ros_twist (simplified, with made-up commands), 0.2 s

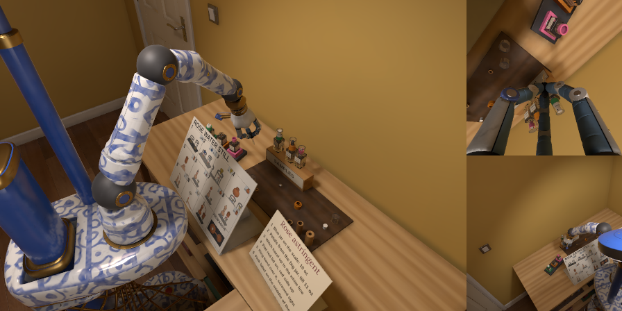R 534 281 195, 31 18 -93, 79 50 36, 7, tips 0 -9 146, 10 6 146, -12 7 146. Base. Camera 217 -645 978, 19 71 -68, 96 -29 -4

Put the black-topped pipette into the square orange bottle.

twist: {linear: {x: -0.113, y: 0.230, z: 0.036}, angular: {x: 0.00, y: 0.02, z: 0.32}}
gripper: {position: 0.000}
thumb: {thumb_x: 0.000, thumb_y: 0.000, thumb_z: 0.000}
index: {index_x: 0.000, index_y: 0.000, index_z: 0.000}
middle: {middle_x: 0.000, middle_y: 0.000, middle_z: 0.000}
cmd_vel: {linear: {x: 0.000, y: 0.000}, angular: {z: 0.00}}
